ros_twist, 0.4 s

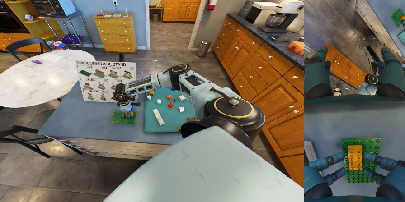R 484 -168 32, 0 0 -100, -73 68 0, 33, tips 19 -25 109, 19 24 109, -19 25 109, -19 -25 109. L 354 355 565, 0 0 -100, 0 -100 0, 112, tips 19 66 131, 19 -66 131, -19 -66 131, -19 66 131. Base. Head -41 52. Camera 109 -48 645, 46 -40 -79, -66 -75 0

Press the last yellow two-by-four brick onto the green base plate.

right_twist: {linear: {x: -0.055, y: -0.218, z: 0.050}, angular: {x: 0.01, y: 0.01, z: -1.01}}
right_gripper: {position: 0.034}
right_thumb: {thumb_x: 0.000, thumb_y: 0.000, thumb_z: 0.000}
right_index: {index_x: 0.000, index_y: 0.000, index_z: 0.000}
right_middle: {middle_x: 0.000, middle_y: 0.000, middle_z: 0.000}
right_ring: {ring_x: 0.000, ring_y: 0.000, ring_z: 0.000}
left_twist: {linear: {x: 0.000, y: -0.001, z: 0.000}, angular: {x: 0.00, y: 0.00, z: 0.00}}
left_gripper: {position: 0.112}
left_thumb: {thumb_x: 0.000, thumb_y: 0.000, thumb_z: 0.000}
left_index: {index_x: 0.000, index_y: 0.000, index_z: 0.000}
left_middle: {middle_x: 0.000, middle_y: 0.000, middle_z: 0.000}
left_ring: {ring_x: 0.000, ring_y: 0.000, ring_z: 0.000}
cmd_vel: {linear: {x: 0.000, y: 0.000}, angular: {z: 0.000}}
head: {pan: 0.00, tilt: 0.00}
